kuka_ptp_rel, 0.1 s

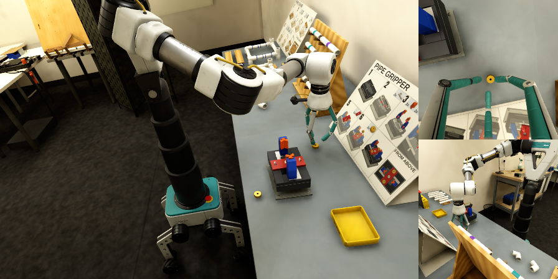R joints 58 40 -82 91 66 -78 6, 577 -213 53, -2 0 -100, 70 72 -1, 36, tips 0 -24 200, 21 12 200, -21 12 199. Torso joints 469. Base. Camera 251 -1018 740, -7 80 -59, 98 -6 -19

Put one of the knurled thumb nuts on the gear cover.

PTP_REL {A1 -0.23, A2 -0.31, A3 -0.07, A4 -0.60, A5 -0.17, A6 0.34, A7 -0.20}
GRIP(36.2)
